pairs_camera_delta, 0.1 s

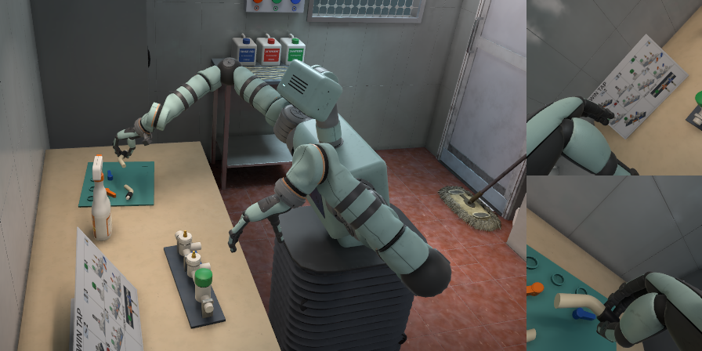R -464 -71 1757, -23 78 58, -95 -31 5, 13, tips 13 28 104, 20 53 105, 5 53 105. L -12 132 1053, -7 86 51, 96 -8 27, 81, tips 13 10 103, 18 -89 104, 3 -90 105. Base. Camera 973, 8 -86 -50

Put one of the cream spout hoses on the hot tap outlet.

R: position x=+37 y=+19 z=-37 rotation rx=+0.3 ry=-11.7 rz=-2.8 grip=-12 thumb thumb_x=+1 thumb_y=+17 thumb_z=-6 index index_x=-1 index_y=-8 index_z=-3 middle middle_x=+0 middle_y=-8 middle_z=-3 | L: position x=+0 y=+0 z=+0 rotation rx=+0.0 ry=+0.0 rz=+0.0 | base forward=+0 left=+0 turn_left=+0.0
